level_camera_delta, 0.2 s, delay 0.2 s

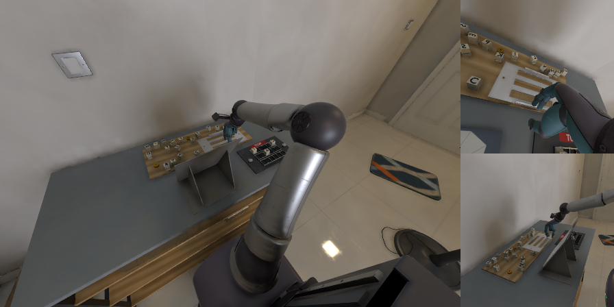R -12 523 637, -8 99 -14, -24 12 96, 26, tips 15 26 124, 24 67 126, 6 67 126, -10 40 65, -22 39 59. Base. Head -31 44. Camera 1370, 0 70 71, 100 0 0

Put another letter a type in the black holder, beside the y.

R366501458502535499499t500500500i500500500m500500500r500500501l500500500 B500500500
